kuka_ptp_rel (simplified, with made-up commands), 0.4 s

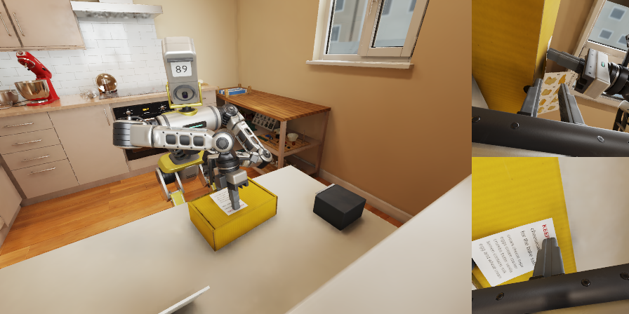R joints 111 19 -107 73 -78 78 -39, 561 -86 875, 21 1 -98, 98 2 21, 0. L joints 50 13 -78 122 -26 -81 -20, 446 -76 885, 94 -34 -7, 8 1 100, 26. Torso joints 241. Base. Camera 999 -370 1309, -74 49 -45, 57 82 -3

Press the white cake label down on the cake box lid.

R: PTP_REL {A1 1.91, A2 1.78, A3 0.48, A4 4.20, A5 0.39, A6 0.88, A7 2.27}
R: GRIP(0.3)
L: PTP_REL {A1 3.52, A2 21.24, A3 5.15, A4 12.21, A5 4.16, A6 23.73, A7 6.04}
L: GRIP(59.5)
